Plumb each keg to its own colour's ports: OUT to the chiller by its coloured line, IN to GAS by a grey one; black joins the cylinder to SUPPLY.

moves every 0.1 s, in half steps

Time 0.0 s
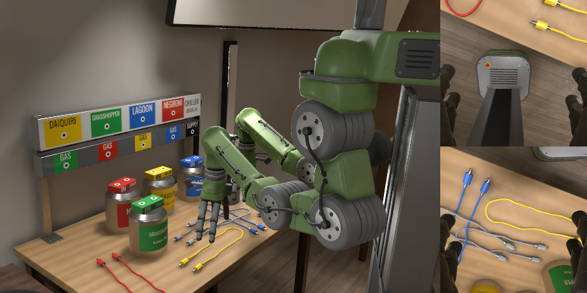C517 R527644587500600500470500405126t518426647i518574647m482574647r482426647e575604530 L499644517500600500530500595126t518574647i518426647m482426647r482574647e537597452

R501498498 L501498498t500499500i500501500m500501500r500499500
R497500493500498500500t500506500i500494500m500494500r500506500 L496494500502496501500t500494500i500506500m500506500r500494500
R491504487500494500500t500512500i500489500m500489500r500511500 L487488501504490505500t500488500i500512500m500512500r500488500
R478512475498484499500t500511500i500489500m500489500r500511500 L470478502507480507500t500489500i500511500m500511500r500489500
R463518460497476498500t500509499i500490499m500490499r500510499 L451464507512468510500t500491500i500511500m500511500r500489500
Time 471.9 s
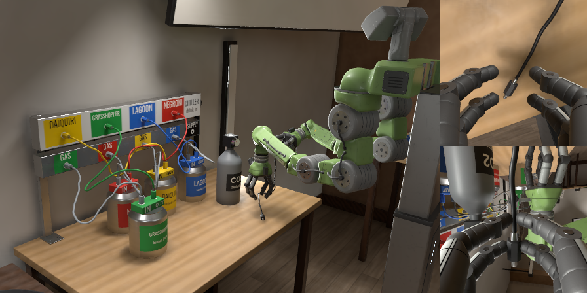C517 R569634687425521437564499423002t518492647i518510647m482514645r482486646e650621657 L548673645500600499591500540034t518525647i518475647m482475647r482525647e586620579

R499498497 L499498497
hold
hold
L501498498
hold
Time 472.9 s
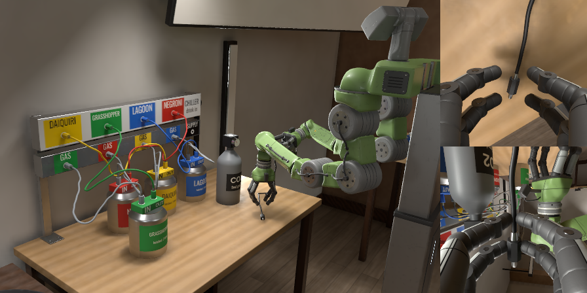C517 R569634686425521437564499423002t518492647i518510647m482514645r482486646e650621657 L551679640500600499599500512026t518521646i518480646m482479646r482521646e589622575

L510544485500526500500t500499500i500501500m500502500r500499500
L504544490500516500500t500502501i500497501m500497501r500503501
L501544494i500494502
L502538497r500503501
L502528497
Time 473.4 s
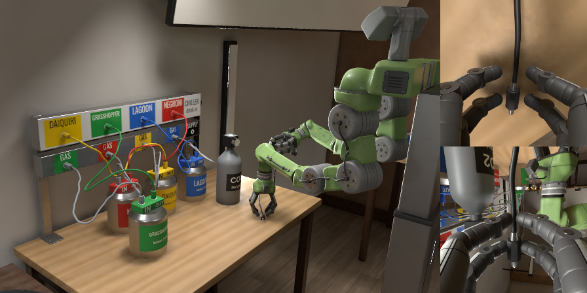C517 R569634687425521437564499423002t518492647i518510647m482514645r482486646e650621657 L552691639500600498600500503026t518521646i518479646m482479646r482521646e590627573

L501518498t500496500i500504500m500504500r500497500
Li500505500r500496500
Lt500495500m500504500r500496500
Lt500495500i500505500m500504500r500496500
Lt500495500i500505500m500504500r500496500
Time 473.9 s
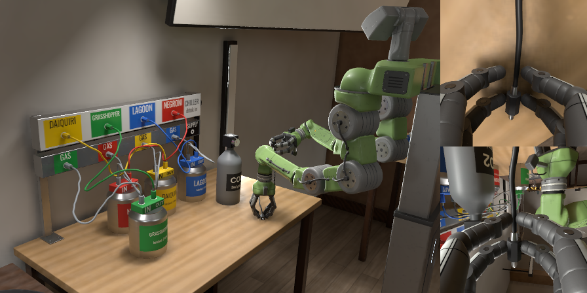C517 R569634687425521437564499423002t518492647i518510647m482514645r482486646e650621657 L552692639500600499600500503015t518514646i518484646m482484646r482517646e590628572

Lt500495500i500505500m500504500r500496500
Lt500495500i500505500m500499500r500501500
L500502496t500495500i500505500m500499500r500501500
Lt500495500i500505500
Lt500495500i500505500
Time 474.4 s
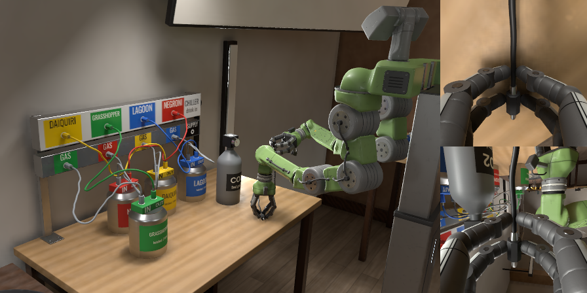C517 R569634687425521437564499423002t518492647i518510647m482514645r482486646e650621657 L552692639500600499600500503005t519509647i518489647m482483647r482517647e590628572

Lt500494500i500506500
Lt500493499i500507499
Lt500495498i500505498m500503499r500497499
Lt500488494i500515493m500513496r500487496
Lt500482491i500523488m500521491r500479491
Lt500480489i500528485m500524489r500477489
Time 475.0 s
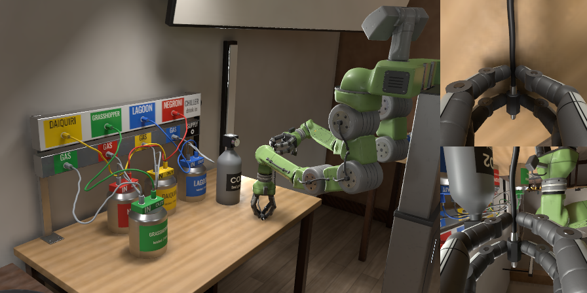C517 R569634687425521437564499423002t518492647i518511647m482514645r482486646e650621657 L552692639500600499600500503003t519508648i518489648m482486646r482514646e590627572

hold
Lt500480490i500527486
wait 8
R501494503501502498500 L499492497
R502488508500504496500 L499476497
R504478519498506492500 L501446498
R505470529497506489500 L501422498
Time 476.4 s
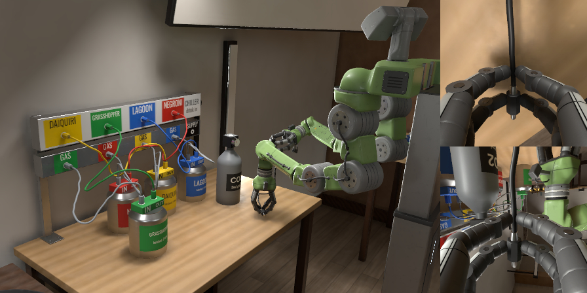C517 R569631690424524439562496421002t518492647i518511647m482514645r482486646e650620658 L552684639500600499600500503003t519508648i518489648m482486646r482514646e590626572

R507460538498510485500 L498402503502498504500
R508458540495512482500 L491392511508494510500
R509454541495514482500e497462524 L483392523518488521500
R508454543495514482500 L477396533529480530500
R511454542495516482500 L476398535535476534500
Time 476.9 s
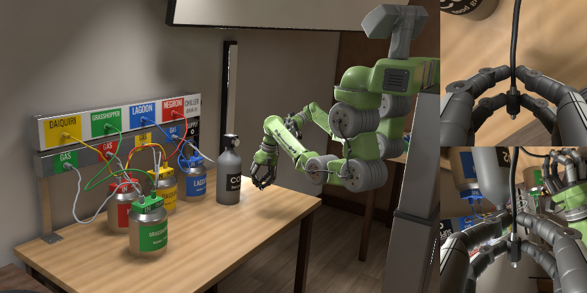C517 R571620702422533447551483415002t518492647i518511647m482514645r482486646e649611664 L547657645482597514598516515003t519508648i518489648m482486646r482514646e592618571

R509456541495516482500 L477398533540476534500
R509454541493516484500 L479394529544476532500
R509454541492518483500 L481396523545474530500
R509454541492520483500 L481398519547474530500r500478490
R508454543489520484500 L481400519548476528500
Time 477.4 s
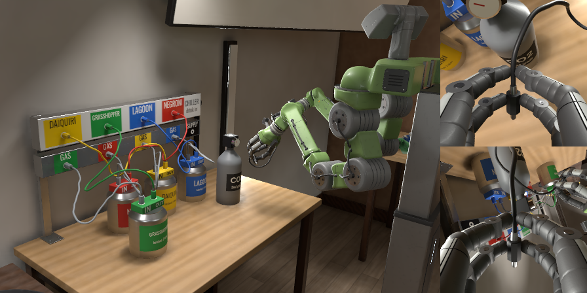C517 R573609714420542457533469411002t518492647i518511647m482514645r482486646e649603670 L541629653450576542583530547003t519508648i518489648m482486646r482514646e596621566

R508454543488520485500 L481404519548478528500
R508454543488520485500 L480408521550480529500
R509456541488520485500 L480416521551482527500
R509456541486522484500 L477424521554484527500
R508454540485522486500 L475438525555486525500
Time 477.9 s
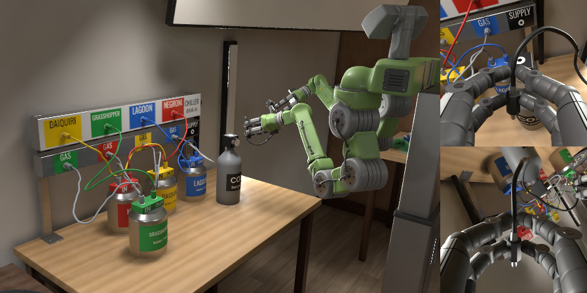C517 R576597727420549466510454412002t518492647i518511647m482514645r482486646e648592678 L534605660427536558566520572003t519508648i518489648m482486646r482514646e599628565

R509452539487522487500 L472452530553488524500
R510456532489520488500 L468470539553492521500
R509464527490516489500 L462486549548498518500
R507476516493510493500 L451502552530502512500
R503486507497508498500 L444514548
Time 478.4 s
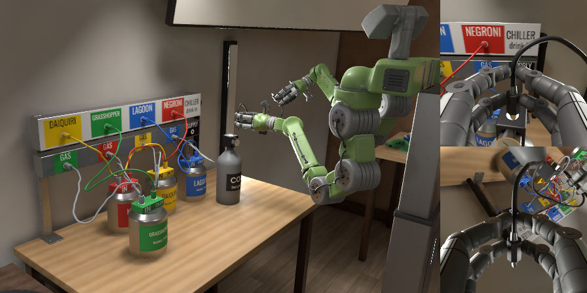C517 R578589735420553472494446416002t518492647i518511647m482514645r482486646e648583683 L524599673421502562562501579003t519508648i518489648m482486646r482514646e597636570

R502492501 L453514534
Re496522514 L468508518e482506529
Re493520515 L484504507
Re494518513
Re494514513 L499500497501500498500
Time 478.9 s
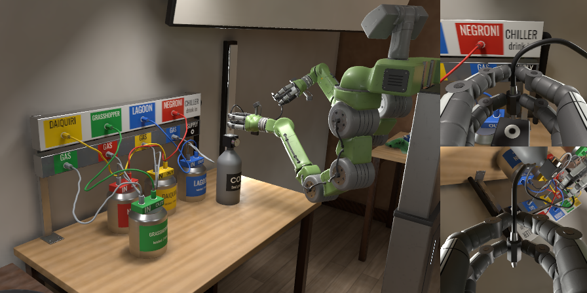C517 R578588736419552473493446416002t518492647i518511647m482514645r482486646e649584683 L518600677422502562562501578003t519508648i518489648m482486646r482514646e593636575

Re494514513
Re494514513
Re494514513
Re494514513
Re494514513
L503502495499500502500t500471482i500539474m500535479r500465479
L504508493500500504500t500461471i500551456m500548463r500452463
L504514493500500504500t500460469i500552453m500549460r500452461
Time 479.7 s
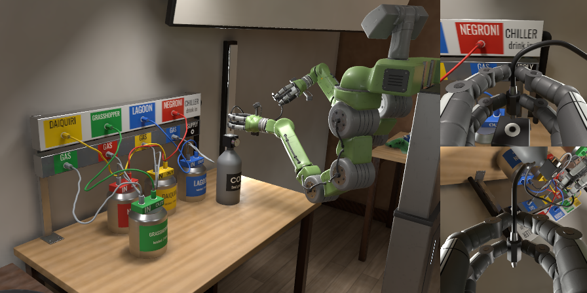C517 R578588736419552473493446416002t518492647i518511647m482514645r482486646e649584683 L518601677422501562562501578002t519507647i518490647m482486646r482513646e593637575

L501516494r500452461
L500516496
L500514496
L502512497
L500512496
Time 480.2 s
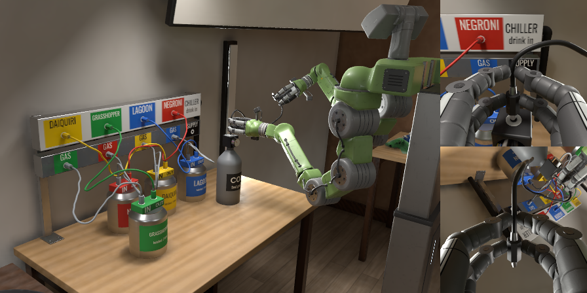C517 R578588736419552473493446416002t518492647i518511647m482514645r482486646e649584683 L519605677422501562562502578002t519507647i518489647m482487646r482513645e594638573

L499512497
L499510497
L499512497
hold
hold
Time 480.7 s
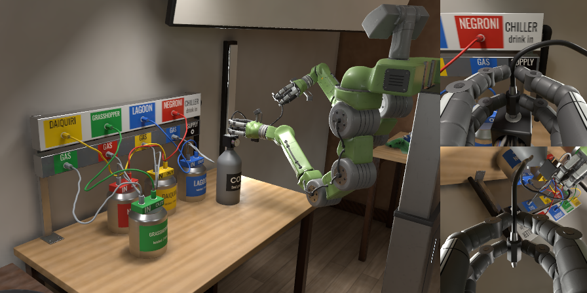C517 R578588735419552473493446416002t518492647i518511647m482514645r482486646e649584683 L519607676422500562562502578002t519507647i518489647m482487646r482513645e594639572

hold
L499514497
L499524497
L499532497
L498532496
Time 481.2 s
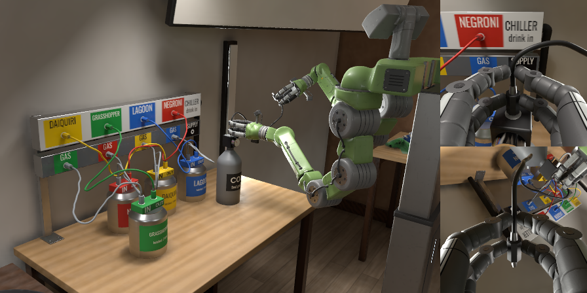C517 R578588735419552473493446416002t518492647i518511647m482514645r482486646e649584683 L519608676422499562562502578002t519507647i518489647m482487646r482513645e594639572

L497538498
L497542498
L496546500
L496544500
L498548496
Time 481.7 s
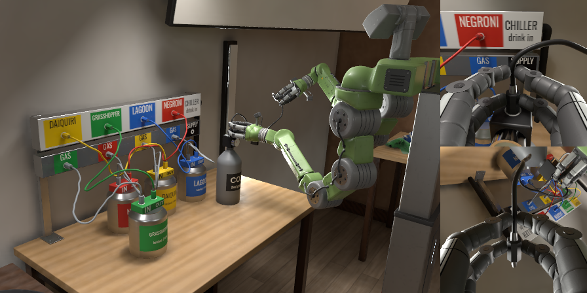C517 R578588735419552473493446416002t518492647i518511647m482514645r482486646e648584683 L519609677422497562562502578002t519507647i518489647m482487646r482513645e595640571

L498552496
L500554496
L501554494
hold
hold
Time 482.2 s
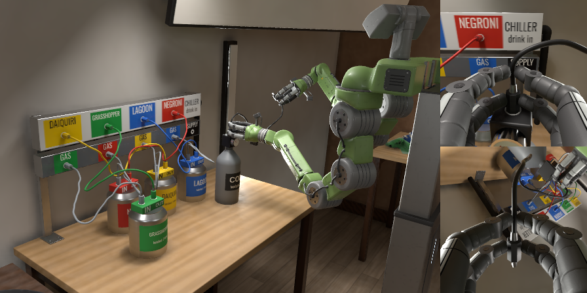C517 R578588735419552473493446416002t518492647i518511647m482514645r482486646e648584683 L519609677422496562562502578002t519507647i518489647m482487646r482513645e594640572

L501534494
L499516494t500463473i500550458m500546464r500455465
L499514494t500473482i500540472m500537476r500464477
Lt500495494i500514491m500514493r500487493
Lt500511499i500493499m500496500r500505501
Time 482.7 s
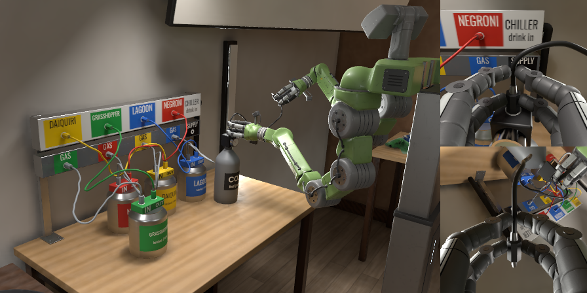C517 R577589736419552473493446416002t518492647i518511647m482514645r482486646e648584683 L518609677422499562562502578003t519509646i518490647m482486646r482514646e594640572

Lt500513500i500489500m500493501r500507501
Lt500513501i500487501m500492501r500507501
Lt500505501i500493501m500495501r500505501
Lr500501500
Lt500498500
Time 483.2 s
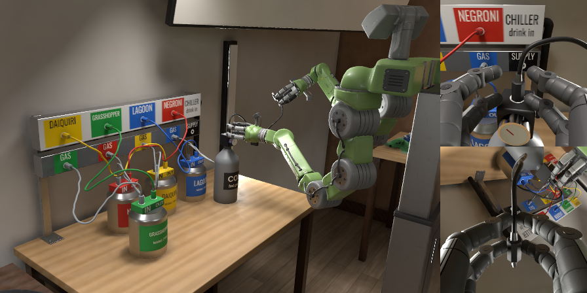C517 R578588735419552473493446416002t518492647i518511647m482514645r482486646e649584683 L519611677422501562562502578027t519522647i518479647m482479647r482521647e595640571

hold
L502498497i500501500
hold
hold
hold
